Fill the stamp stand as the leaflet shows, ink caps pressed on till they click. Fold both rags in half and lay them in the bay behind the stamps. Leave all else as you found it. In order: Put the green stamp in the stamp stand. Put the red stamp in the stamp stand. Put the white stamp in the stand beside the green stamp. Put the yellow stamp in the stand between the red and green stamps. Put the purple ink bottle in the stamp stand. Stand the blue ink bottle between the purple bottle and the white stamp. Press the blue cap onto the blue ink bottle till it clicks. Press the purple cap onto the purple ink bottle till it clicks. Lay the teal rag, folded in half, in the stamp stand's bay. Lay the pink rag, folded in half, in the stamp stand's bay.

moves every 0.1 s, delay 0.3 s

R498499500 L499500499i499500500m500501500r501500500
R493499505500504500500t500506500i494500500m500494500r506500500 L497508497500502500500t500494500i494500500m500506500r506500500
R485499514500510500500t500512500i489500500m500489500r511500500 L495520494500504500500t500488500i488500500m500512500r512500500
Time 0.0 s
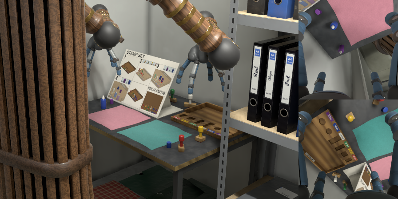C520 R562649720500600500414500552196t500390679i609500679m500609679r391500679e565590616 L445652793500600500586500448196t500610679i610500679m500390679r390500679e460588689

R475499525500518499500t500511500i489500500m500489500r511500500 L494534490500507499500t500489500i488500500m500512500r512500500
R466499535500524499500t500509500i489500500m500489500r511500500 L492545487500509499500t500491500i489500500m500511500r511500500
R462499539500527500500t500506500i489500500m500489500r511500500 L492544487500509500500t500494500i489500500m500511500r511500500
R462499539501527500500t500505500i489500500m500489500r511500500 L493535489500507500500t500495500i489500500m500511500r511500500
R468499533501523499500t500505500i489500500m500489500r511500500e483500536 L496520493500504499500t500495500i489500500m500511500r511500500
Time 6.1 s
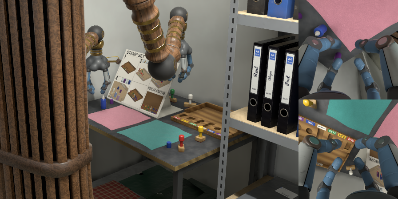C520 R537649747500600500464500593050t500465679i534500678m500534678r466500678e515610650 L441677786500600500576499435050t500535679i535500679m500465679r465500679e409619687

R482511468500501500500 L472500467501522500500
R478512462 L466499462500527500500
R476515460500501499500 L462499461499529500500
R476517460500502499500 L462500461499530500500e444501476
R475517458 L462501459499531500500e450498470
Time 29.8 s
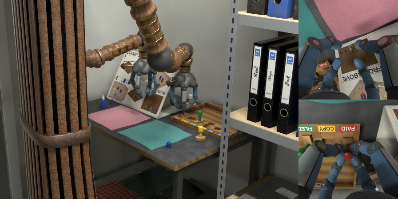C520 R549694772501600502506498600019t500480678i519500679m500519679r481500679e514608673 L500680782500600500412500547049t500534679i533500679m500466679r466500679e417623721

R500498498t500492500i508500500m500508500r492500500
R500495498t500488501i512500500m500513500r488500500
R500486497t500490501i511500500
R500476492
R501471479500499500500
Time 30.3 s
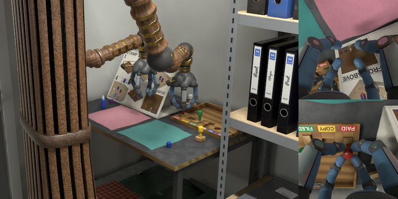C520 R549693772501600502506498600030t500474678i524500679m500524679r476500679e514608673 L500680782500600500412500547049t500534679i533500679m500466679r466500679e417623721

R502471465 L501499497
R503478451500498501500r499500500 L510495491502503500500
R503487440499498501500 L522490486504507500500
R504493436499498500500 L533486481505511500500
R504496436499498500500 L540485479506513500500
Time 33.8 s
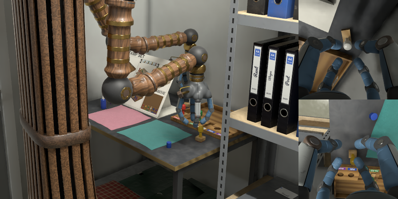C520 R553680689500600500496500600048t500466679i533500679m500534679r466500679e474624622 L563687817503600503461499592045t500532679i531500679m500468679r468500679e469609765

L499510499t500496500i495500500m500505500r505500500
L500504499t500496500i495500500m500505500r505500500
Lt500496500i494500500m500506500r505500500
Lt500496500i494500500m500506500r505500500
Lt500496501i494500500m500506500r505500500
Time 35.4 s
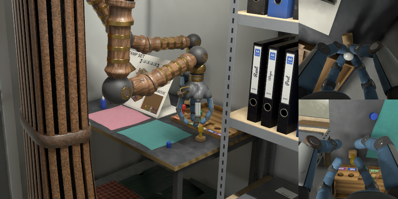C520 R553680689500600500496500600048t500466679i533500679m500534679r466500679e474624622 L563691816500600500462500592018t500519678i518500679m500482679r481500679e472608766

L518483466501500503500
L518483460501497503500
L515483457500492503500
L513483455500487502500
L509485449500480500500
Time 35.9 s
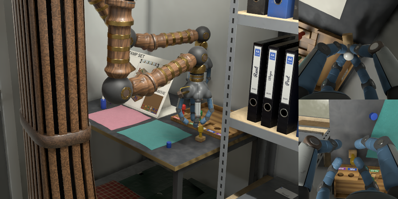C520 R553680689500600500496500600048t500466679i533500679m500534679r466500679e474624622 L572678800495600502464496593018t500519678i518500679m500482679r481500679e478606761

L506487442501474499500
L502490440501469499500
L500495441500467498500
L498504443500467497500
L498514448500469496500
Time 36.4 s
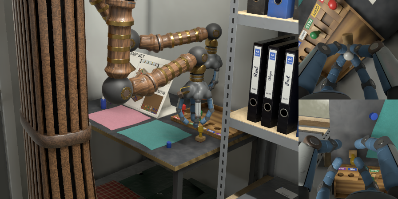C520 R553680689500600500496500600048t500466679i533500679m500534679r466500679e474624622 L577671774493600502437494578018t500519678i518500679m500482679r481500679e480608752

L497527459500475496500
L497537472500482497500
L498537485500490498500
L498530495500496499500t500485492i476499486m499524485
L498516500
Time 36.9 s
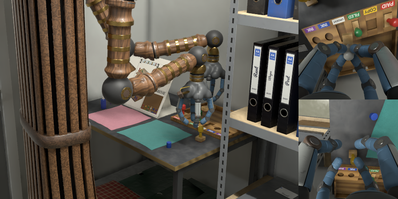C520 R553680689500600500496500600048t500466679i533500679m500534679r466500679e474624622 L577676745499600501404499530017t500519678i518500679m500482679r481500679e473613739

hold
hold
hold
L499499500
hold
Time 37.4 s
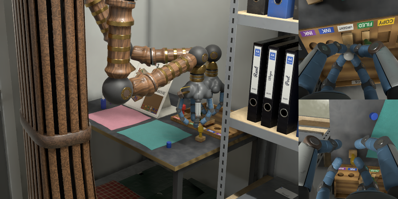C520 R553680689499600500496500600048t500466679i533500679m500534679r466500679e474624622 L576689741500600501402500520018t500519678i518500679m500482679r481500679e472614737

hold
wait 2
L499500500500499499500
L499501499499498499500
L499502499499498499500
L499504500500499499500
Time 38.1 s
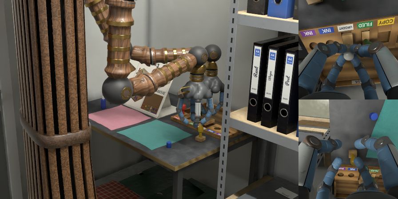C520 R553680689499600500496500600048t500466679i533500679m500534679r466500679e474624622 L576689741501600501402501520018t500519678i518500679m500482679r481500679e471614737

L499505500
L499505500
L499504500
L499504500
L499504500
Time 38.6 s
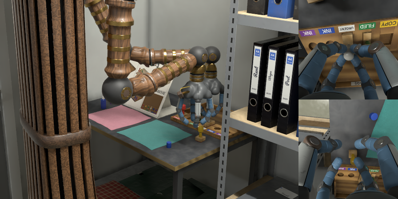C520 R553680689500600500496500600048t500466679i533500679m500534679r466500679e474624622 L576692741502600500402502518018t500519678i518500679m500482679r481500679e471614737

hold
hold
L499498500t500486493i478499488m499522487r522499487
Lt500494497i490499495m499510495r510500495
L499499500t500501500i501500500m500499500r499500500
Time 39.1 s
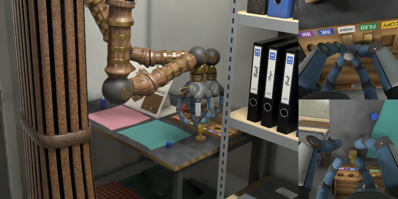C520 R553680689500600500496500600048t500466679i533500679m500534679r466500679e474624622 L576694741502600500402502518018t500519678i518500679m500482679r481500679e471614737

L499500500
Lt500502500i502500500m500499500r499500500
L499498500t500502499i502500499m500498499r498500499
Lt500504499i503500499m500497499r497500499
L498496500t500509499i511500499m500489499r491500499
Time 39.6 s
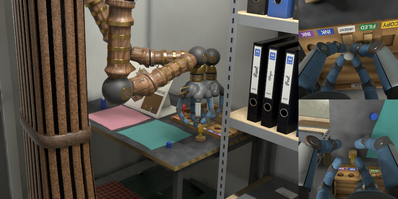C520 R553680689500600500496500600048t500466679i533500679m500534679r466500679e474624622 L576694741502600500402502518022t500521679i520500680m500480680r478500679e471614737

L496486501t500514500i515500500m500485500r486500500
L491476503500500499500t500511501
L477471508499500499500t500506501
R499499501 L461471514498499498500
R503501510 L449479518497499497500
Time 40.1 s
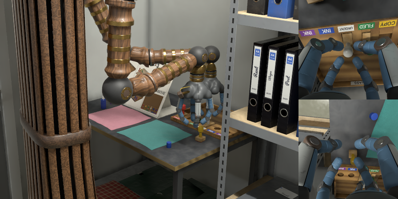C520 R553680689499600500496500600048t500466679i533500679m500534679r466500679e474624622 L575688741503600500402503518048t500535678i533500678m500467678r467500678e469615737

R509503520 L442489521496499497500i501500500m500499500
R514505529 L439496523496499498500
R517506534500500499500 L439499523497499498500
R515505530 L441501522497499498500
R511503521 L442502521497499498500
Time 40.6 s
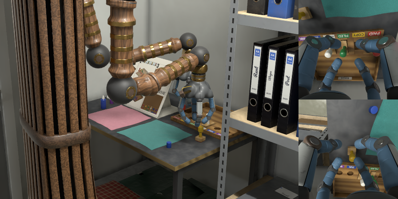C520 R557681697499600500496500600048t500466679i533500679m500534679r466500679e481624627 L548678752509599494402509516053t500537679i536500679m500464679r464500679e441623735

R505501510 L442502520498499498500
R500499502 L441502520498499499500
L441503520498498499500
L441504520498499499500
L441503520498499499500
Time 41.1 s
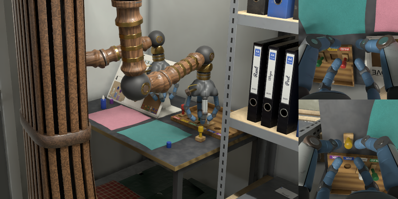C520 R563683707500600499496501600048t500466679i533500679m500534679r466500679e490623633 L520678763513599490402515514053t500537679i536500679m500464679r464500679e418624728

R500500500 L440503520
L440503519499499500500
L440503518500498501500
L440502518501498502500
L440502517502499503500
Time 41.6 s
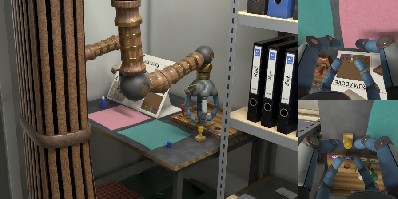C520 R562683707500600500496500600048t500466679i533500679m500534679r466500679e490623632 L483680776517598486402518511053t500536679i536500679m500464679r464500679e395619716

L440502516502499504500
L439502515503498504500
L439501514504498505500
L440501513505499506500
L442503513506499507500
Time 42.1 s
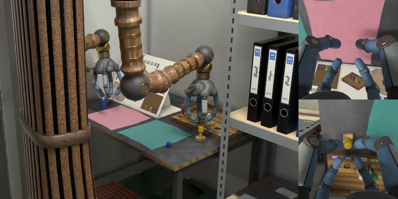C520 R562683707500600500496500600048t500466679i533500679m500534679r466500679e490623632 L449682787512599490401513508053t500537679i536500679m500464679r464500679e382613708

L446504512506498507500
L459507508504499505500
L473509505503499504500
L487506502
hold
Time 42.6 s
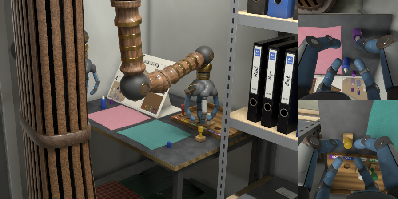C520 R562683707500600500496500600048t500466679i533500679m500534679r466500679e490623632 L421683794503600498400503506053t500537679i536500679m500464679r464500679e374607703

hold
hold
hold
hold
hold
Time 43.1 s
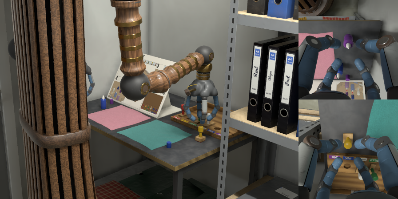C520 R562683707500600500496500600048t500466679i533500679m500534679r466500679e490623633 L416686796500600500400500506053t500537679i536500679m500464679r464500679e372606701

L500500498
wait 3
R500508499t500506500i495500500m500495500r505500500
R500517499
R500522499i495500500m500495500r505500500
R500522498t500506500i495500500m500495500r505500500
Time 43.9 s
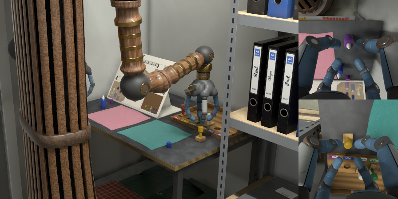C520 R562684707500600500496500600047t500467679i533500679m500534679r466500679e490623633 L416686795500600500400500506053t500537679i536500679m500464679r464500679e372606701

R499518498t500505500i495500500m500495500r505500500
R499512499t500506500i495500500m500495500r505500500
R499505499t500506500i495500500m500495500r506500500
Rt500506500i495500500m500495500r506500500
Rt500506500i495500500m500495500r506500500
